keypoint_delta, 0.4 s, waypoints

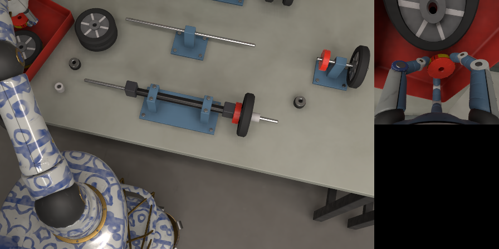R -490 1259 734, -5 100 2, -86 -6 50, 50, tips 0 -23 146, 33 19 146, -32 19 146. Base. Camera 1293, 0 95 30, 100 0 0

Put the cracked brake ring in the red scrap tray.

R501512500488500507510501495t500499500i501500500m499500500
